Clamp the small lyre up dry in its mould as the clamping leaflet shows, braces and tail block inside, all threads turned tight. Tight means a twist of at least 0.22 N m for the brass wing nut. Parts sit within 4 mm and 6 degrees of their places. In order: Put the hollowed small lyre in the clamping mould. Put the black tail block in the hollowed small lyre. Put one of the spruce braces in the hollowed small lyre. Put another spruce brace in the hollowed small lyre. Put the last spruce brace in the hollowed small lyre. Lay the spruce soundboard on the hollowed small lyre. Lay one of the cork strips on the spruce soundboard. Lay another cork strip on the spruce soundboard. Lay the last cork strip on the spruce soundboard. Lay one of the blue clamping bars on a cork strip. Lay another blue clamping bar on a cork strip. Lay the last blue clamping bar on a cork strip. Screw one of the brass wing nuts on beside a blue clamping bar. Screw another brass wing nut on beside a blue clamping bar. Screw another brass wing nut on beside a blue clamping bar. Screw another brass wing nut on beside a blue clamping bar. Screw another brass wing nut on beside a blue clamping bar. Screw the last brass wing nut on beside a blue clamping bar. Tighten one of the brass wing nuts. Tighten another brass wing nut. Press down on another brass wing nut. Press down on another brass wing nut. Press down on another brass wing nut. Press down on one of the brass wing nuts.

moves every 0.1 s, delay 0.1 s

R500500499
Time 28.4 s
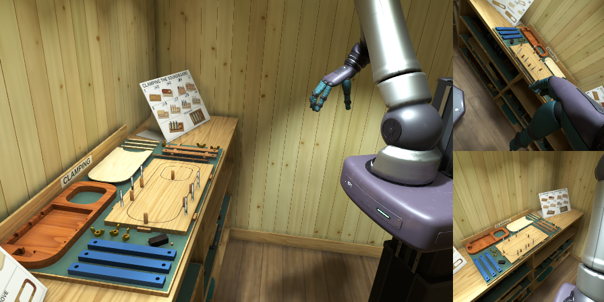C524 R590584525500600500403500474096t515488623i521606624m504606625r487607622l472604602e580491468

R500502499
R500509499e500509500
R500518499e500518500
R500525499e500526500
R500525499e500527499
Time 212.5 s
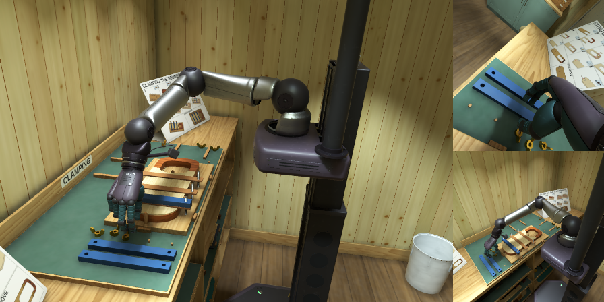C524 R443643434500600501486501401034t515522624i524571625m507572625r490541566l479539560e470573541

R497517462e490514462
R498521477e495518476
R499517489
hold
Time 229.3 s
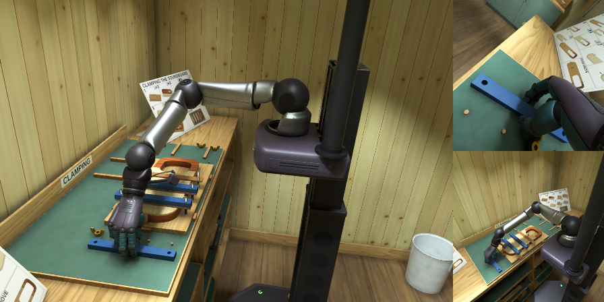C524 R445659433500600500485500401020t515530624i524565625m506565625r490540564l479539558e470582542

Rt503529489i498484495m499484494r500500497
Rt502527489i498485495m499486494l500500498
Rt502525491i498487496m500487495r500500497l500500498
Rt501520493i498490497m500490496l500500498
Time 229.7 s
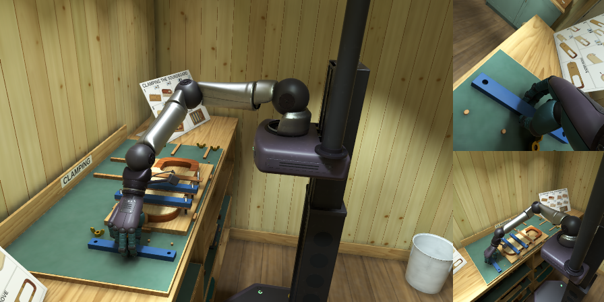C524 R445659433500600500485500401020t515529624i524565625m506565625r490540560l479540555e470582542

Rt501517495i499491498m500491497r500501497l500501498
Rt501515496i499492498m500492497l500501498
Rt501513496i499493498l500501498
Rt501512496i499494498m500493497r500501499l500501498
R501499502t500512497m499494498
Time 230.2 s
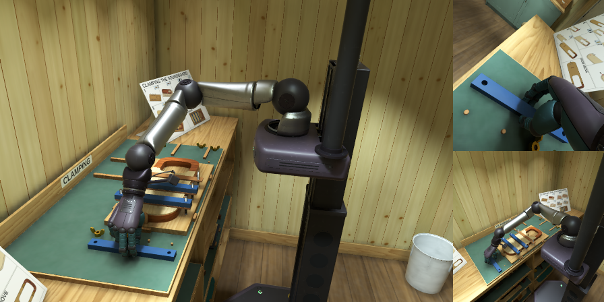C524 R445659433500600500485500401021t515528624i523565625m507565625r490541557l478541552e470582542

Rt501514496i499494498m499493497r499501499
Rt501521493i499491497m499490496r499501499
Rt502523493i499490497m500489496
Rt502524492i499489497r500501499
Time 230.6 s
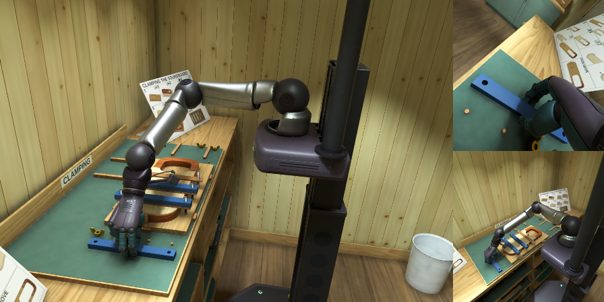C524 R445659433500600500485500401021t515529624i524564625m506564625r490542556l478542551e470582542

hold
Rt502522493
Rt502520494i498490497
R501497501t501518494i499491497m499490496
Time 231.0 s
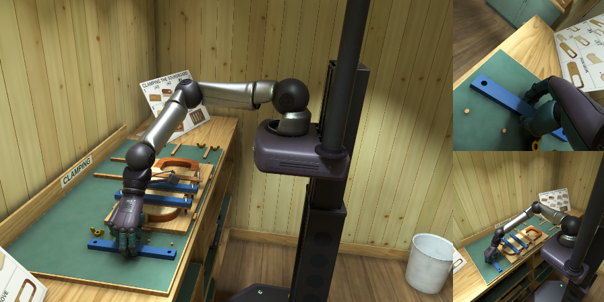C524 R445659433500600500485500401021t515529624i524564625m507565625r490543556l478542551e470582542

R501495501t501516495i499492498m499491497
R501489501t501515496i499493498m499492497
R501482501
R501470501e501487506
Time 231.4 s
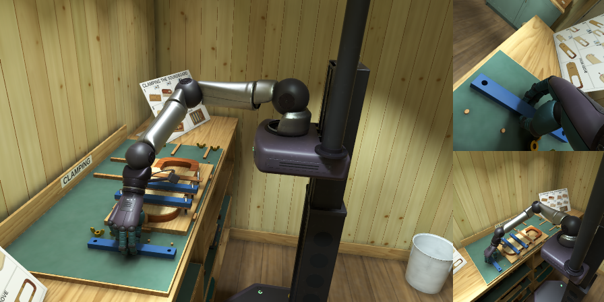C524 R445656433500600500485500401021t515528624i524565625m506565625r490543556l478542551e470581543

R501457502e501481506
R503449511e504475515
R504446524
R507453541e518477540
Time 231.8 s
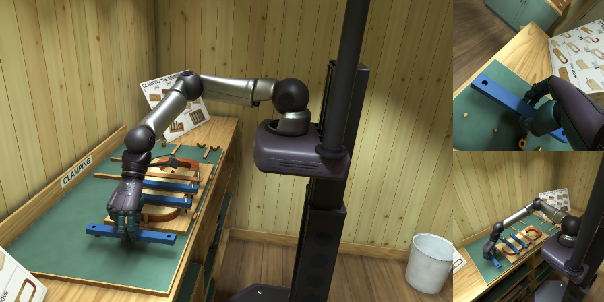C524 R445642436500600500485500401021t515528624i524565625m506565625r490543556l478542551e472574547

R508464555e526485551
R509477565e533494557
R509487571e539499559
R510494572e543503557
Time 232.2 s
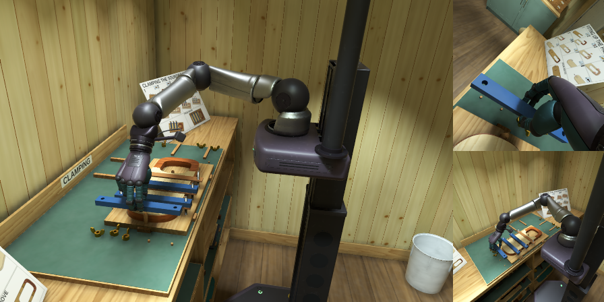C524 R448633454500600500485500401021t515528624i524565625m506565625r490543556l478542551e481570563

R511497573e548507556
R510497572
R510497573e554509549
R510498572e556508544
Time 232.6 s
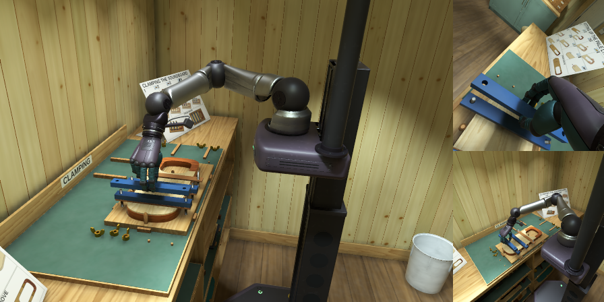C524 R451632477500600500485500401021t515528624i524565625m506565625r490543556l478542551e498572580

R510498572e557509539
R510498571e557508534
R510498570e555509528
R509499565e551508523
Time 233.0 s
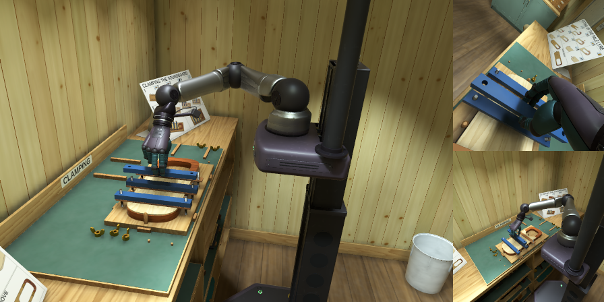C524 R455632499500600500485500401021t515528624i524565625m506565625r490543556l478542551e516575591

R509500559e546508518
R507503549
R506507537
R504508524
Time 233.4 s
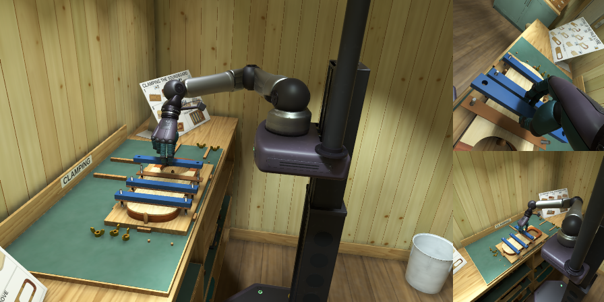C524 R457632516500600500485500401021t515528624i524565625m506565625r490543556l478542551e530577595

R502506513
R502503505
hold
hold
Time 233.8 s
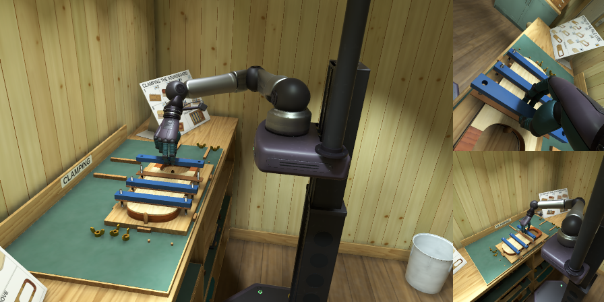C524 R458634519500600500485500401021t515528624i524565625m506565625r490543556l478542551e532578596

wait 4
R500499498
hold
hold
R501500499
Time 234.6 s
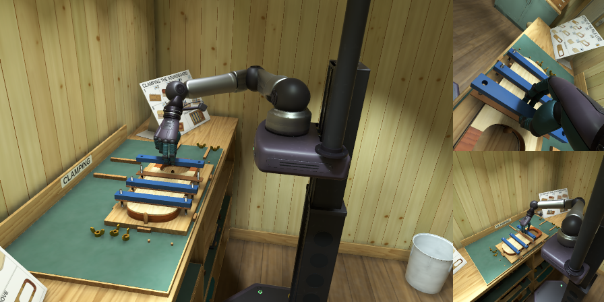C524 R458634519500600500485500401021t515528624i524565625m506565625r490543556l478542551e531578596

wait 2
R500503498499500501500
R500506497498500502500
R500508497
R500507497
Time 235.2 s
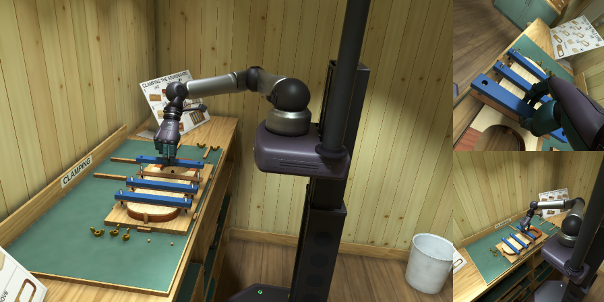C524 R458636519499600499485499401021t515528624i524565625m506565625r490543556l478542551e532579596

R500505497
R500504497
R501504498
R501504498
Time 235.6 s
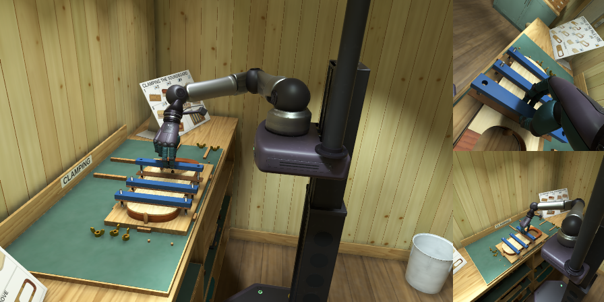C524 R457638518498600498485498401021t515528624i524565625m506565625r490543556l478542551e531580596

R501504497
Rt501514496i499494498m500493497
hold
R501500499
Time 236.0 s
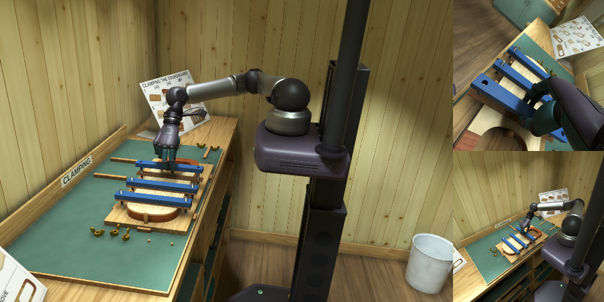C524 R457639517498600498485498401021t515528624i523564625m506565625r490543556l478542551e531581596

R501501501t501517495i499493498m500492497
R502501503t501519494i499492498m500491496e503505500
R501501502t501520494i499491498m500490496
R501500500
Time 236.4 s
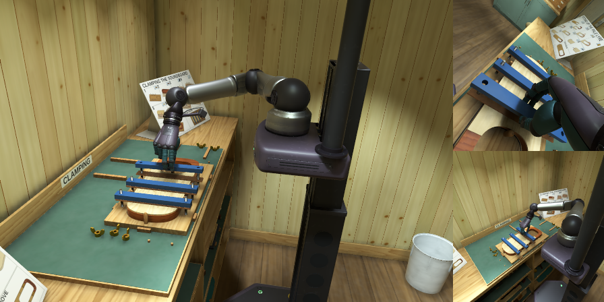C524 R457639518498600498485498401021t515529624i523565625m506564625r490543556l478542551e532582596

R501500498t501519494
R501501498
R501501498t501517495i499493498m499492497
Rt501516496
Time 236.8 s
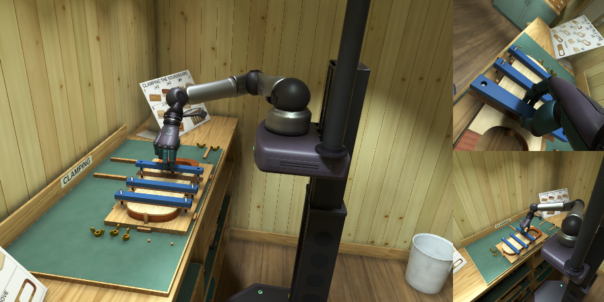C524 R457640518498600498485498401021t514529624i523564625m507564625r490543556l478542551e532582596

Rt501515496
hold
Rt501514496i500494498m500493497
hold
hold
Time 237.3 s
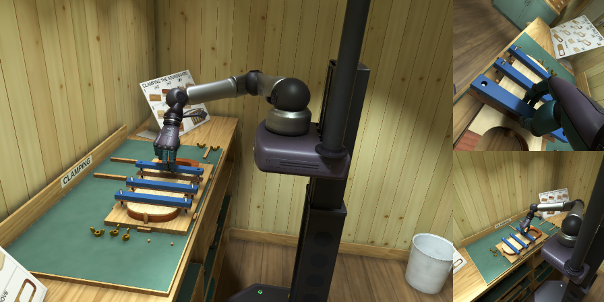C524 R457640517498600498485498401021t514528624i524564625m506564625r490543556l478542551e531582596

R501503500501499500500
R501508500t501516495
R501513500i499493498m499492497
R501515499t501517495
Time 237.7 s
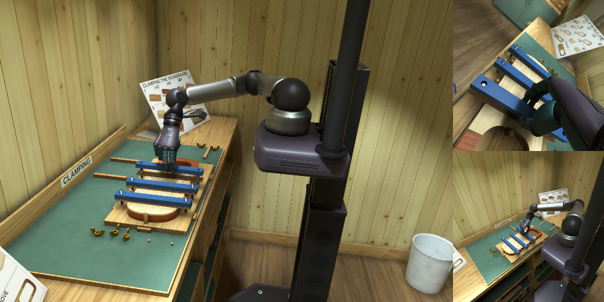C524 R457641518498600499486499401021t515529624i524565625m506565625r490543556l478542551e531583595

R501512499t501518495i499492498m499491497
R501508499t501514496i499494498m500493497
R500504500t500505499i500498499m500498499
Rt500499500i500501500m500501500
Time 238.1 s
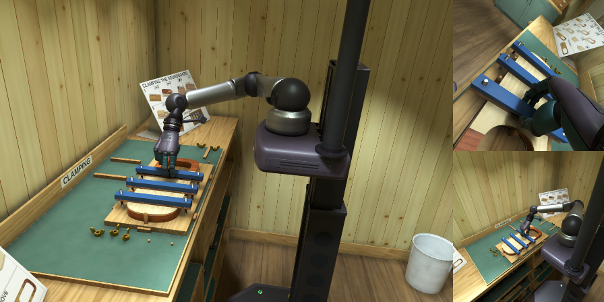C524 R457645518498600499486499401021t515529624i524565625m506565625r490543556l478542551e531584595

Rt500497500i500503500m500503500
Rt500495500i500505500m500505500
Rt500494500i500506500m500506500r500500503l501498502
Rr500499504l500499503
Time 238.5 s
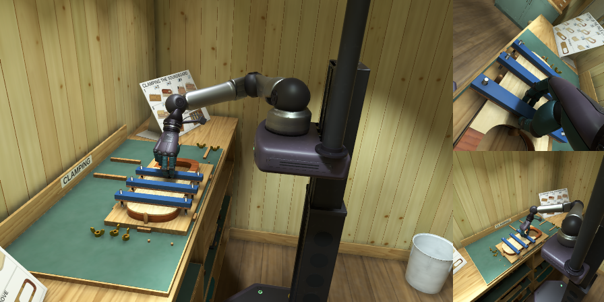C524 R457645518498600499486499401030t515524624i524569625m506569625r490543556l478542551e531584595

Rt500498500r500498507l501498506
Rr500499504l500499504
Ri499500500r500500504
Rr500500502l500500502
